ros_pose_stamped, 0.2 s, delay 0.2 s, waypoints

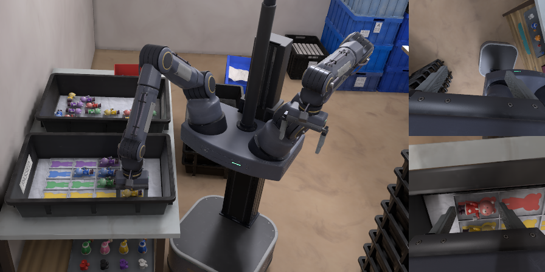R 539 -171 37, 7 5 -100, 60 -80 0, 81. L 301 301 375, 0 0 -100, 0 -100 0, 110. Base. Camera 1458 532 1184, -73 -35 -59, -50 86 9
right_pose: {position: {x: 0.5392, y: -0.1714, z: 0.0371}, orientation: {x: -0.948, y: -0.316, z: -0.041, w: 0.014}}
right_gripper: {position: 0.0812}
left_pose: {position: {x: 0.3009, y: 0.3014, z: 0.3750}, orientation: {x: 1.000, y: 0.000, z: -0.001, w: 0.000}}
left_gripper: {position: 0.1100}
base: {forward: 0.0000, left: 0.0000, turn_left: 0.000}

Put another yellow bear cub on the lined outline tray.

right_pose: {position: {x: 0.5073, y: -0.2064, z: 0.1094}, orientation: {x: -0.961, y: -0.273, z: -0.036, w: 0.016}}
right_gripper: {position: 0.0412}
left_pose: {position: {x: 0.3009, y: 0.3015, z: 0.3750}, orientation: {x: 1.000, y: 0.000, z: 0.000, w: 0.000}}
base: {forward: -0.0002, left: 0.0000, turn_left: 0.000}
